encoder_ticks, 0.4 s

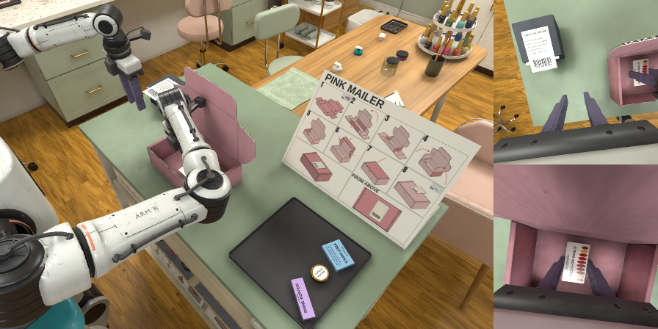R joints 75 11 -82 77 67 -89 70, 525 -19 17, 13 -1 -99, -8 -100 0, 53. L joints 83 40 -73 88 83 -101 42, 524 226 136, 4 0 -100, -8 -100 0, 40. Torso joints 387. Base. Camera 107 -594 776, 51 45 -74, 66 -75 0
2897,2172,1110,2929,2811,1040,2846,53,2997,2505,1221,3053,2988,897,2522,40,387,0,0,2048

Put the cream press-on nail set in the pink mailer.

2912,2174,1112,2936,2824,1031,2849,68,2996,2505,1221,3054,2988,898,2522,40,388,0,0,2048
